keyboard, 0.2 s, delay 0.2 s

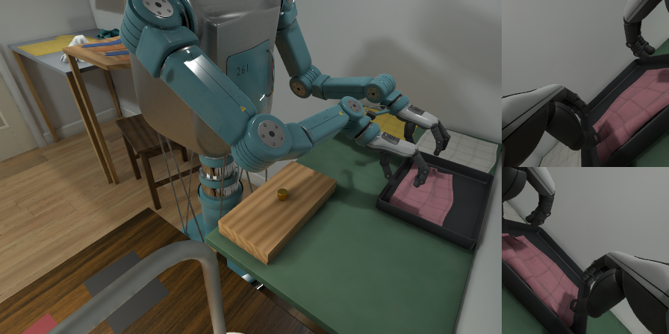R 383 473 571, 32 91 -26, 77 -41 -49, 40, tips 15 19 124, 21 75 125, 4 74 126. L 499 474 705, 32 91 -26, -68 41 61, 40, tips 15 -19 124, 21 -74 126, 4 -74 125. Base. Camera 552, 0 60 80, 100 1 0

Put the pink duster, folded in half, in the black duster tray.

R> a14 r15 w15 i4 q2 j5 L> a12 r15 w18 i4 q1 j5
